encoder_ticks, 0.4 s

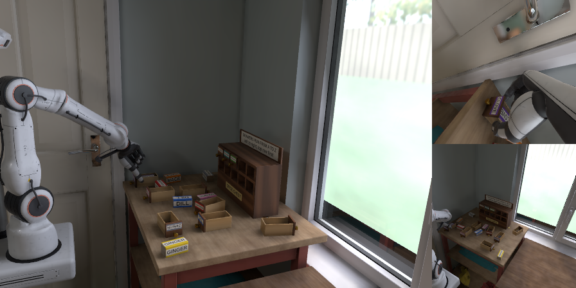R joints -31 -8 130 47 26 -120, 479 321 47, 50 0 -86, -1 100 0, 37, tips 21 26 177, 22 107 178, 9 62 105, -14 57 93, -30 57 83. Torso joints 374. Base. Camera 193 -1229 600, 39 89 -25, 92 -39 3
1695,1962,3527,2581,2349,679,37,21,26,177,22,107,178,9,62,105,-14,57,93,-30,57,83,374,0,0,2048

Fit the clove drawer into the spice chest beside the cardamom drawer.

1695,1964,3526,2583,2352,676,30,21,32,177,21,101,178,9,62,105,-14,57,93,-31,55,84,375,0,0,2048
